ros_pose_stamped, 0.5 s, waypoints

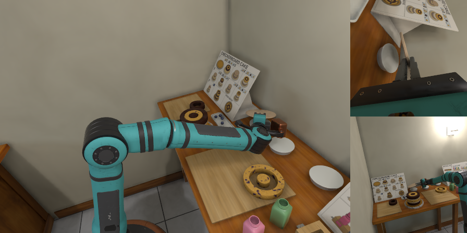R 834 -289 97, 93 31 -21, 20 6 98, 9. Base. Camera 39 -569 702, 56 61 -56, 65 -74 -16
pose: {position: {x: 0.8342, y: -0.2892, z: 0.0968}, orientation: {x: 0.454, y: 0.632, z: 0.512, w: 0.365}}
gripper: {position: 0.0090}
base: {forward: 0.0000, left: 0.0000, turn_left: 0.000}

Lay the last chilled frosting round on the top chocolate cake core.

pose: {position: {x: 0.7166, y: -0.2229, z: 0.1781}, orientation: {x: 0.282, y: 0.691, z: 0.621, w: 0.239}}
base: {forward: 0.0001, left: 0.0000, turn_left: 0.000}
